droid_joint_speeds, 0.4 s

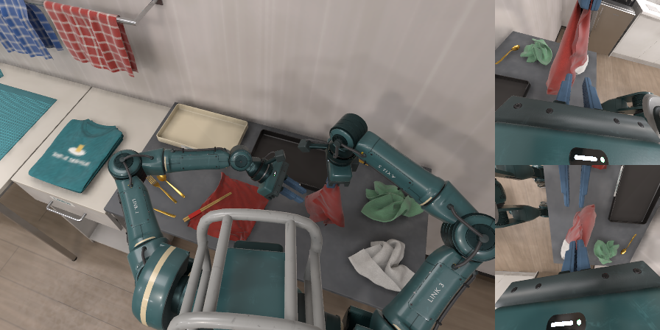R joints 121 25 -93 91 -61 100 -38, 425 -77 373, 0 -1 -100, 96 28 0, 2. L joints 97 46 -96 113 131 -35 -44, 414 -7 281, 0 -87 -50, -100 0 0, 21. Torso joints 448. Base. Camera -58 -36 1122, 52 21 -83, 33 -94 -3

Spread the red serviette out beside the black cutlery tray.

[0.00, 0.00, 0.00, 0.00, 0.00, 0.00, 0.00, 1.00, -0.04, -0.12, -0.02, -0.07, -0.06, 0.07, 0.03, 0.81, 0.000, 0.000, 0.000, 0.000]
